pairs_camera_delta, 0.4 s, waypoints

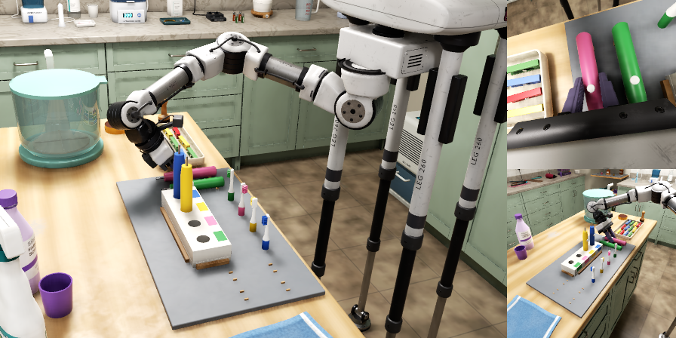R -175 11 1423, 54 60 59, 38 44 -81, 25. Camera 692, 6 -89 -45

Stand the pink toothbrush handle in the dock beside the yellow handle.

position x=+1 y=-11 z=-7 grip=-25
